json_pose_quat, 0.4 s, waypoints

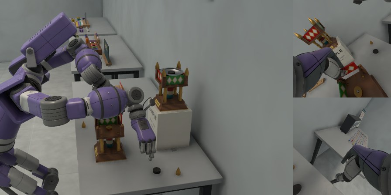R 537 -527 171, 1 1 -100, 19 -98 -1, 24, tips 15 20 125, 15 74 125, 6 43 74, -10 40 66. L 480 -239 212, 6 6 -100, -100 -3 -6, 0, tips 15 -40 124, 16 -54 125, 7 -45 63, -10 -43 56. Base. Camera 278 -1486 833, 23 89 -40, 97 -24 2
{"right": {"position": [0.537, -0.527, 0.171], "rotation": [0.004, -0.995, -0.095, -0.004], "gripper": 0.024, "thumb": [0.015, 0.020, 0.125], "index": [0.015, 0.074, 0.125], "middle": [0.006, 0.043, 0.074], "ring": [-0.010, 0.040, 0.066]}, "left": {"position": [0.480, -0.239, 0.212], "rotation": [0.044, -0.717, 0.696, -0.001], "gripper": 0.000, "thumb": [0.015, -0.040, 0.124], "index": [0.016, -0.054, 0.125], "middle": [0.007, -0.045, 0.063], "ring": [-0.010, -0.043, 0.056]}, "base": [0.000, 0.000, 0.000]}

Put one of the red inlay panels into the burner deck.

{"right": {"gripper": 0.025, "middle": [0.006, 0.043, 0.075]}, "left": {"position": [0.479, -0.238, 0.210], "rotation": [0.046, -0.717, 0.696, 0.003], "thumb": [0.017, -0.048, 0.121], "index": [0.017, -0.046, 0.122]}}
